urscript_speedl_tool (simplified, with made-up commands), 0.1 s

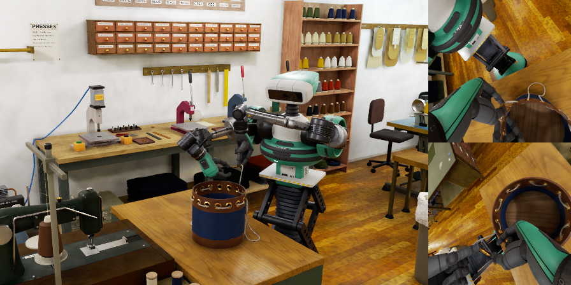R 69 593 1810, 72 32 61, 18 77 -61, 8, tips 15 30 125, 15 63 126, 6 43 74, -10 40 65, -21 39 59. L 121 569 1822, -33 88 -33, -58 -47 -67, 0, tips 16 -38 124, 17 -57 125, 7 -45 62, -10 -43 56, -22 -42 51. Base. Camera 1708, 0 25 97, 100 -2 0

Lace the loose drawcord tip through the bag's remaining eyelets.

right: speedl(in_tool([-0.045, -0.029, -0.065, -0.28, -0.15, -0.02]), a=5)
right: rq_move(233)
right: set_thumb([0.000, 0.000, 0.000])
right: set_index([0.000, 0.000, 0.000])
right: set_middle([0.000, 0.000, 0.000])
right: set_ring([0.000, 0.000, 0.000])
right: set_little([0.000, 0.000, 0.000])
left: speedl(in_tool([-0.039, 0.063, -0.116, 0.23, -0.93, -0.19]), a=5)
left: rq_move(255)
left: set_thumb([0.000, 0.000, 0.000])
left: set_index([0.000, 0.000, 0.000])
left: set_middle([0.000, 0.000, 0.000])
left: set_ring([0.000, 0.000, 0.000])
left: set_little([0.000, 0.000, 0.000])
set_base([0.000, 0.000, 0.00])
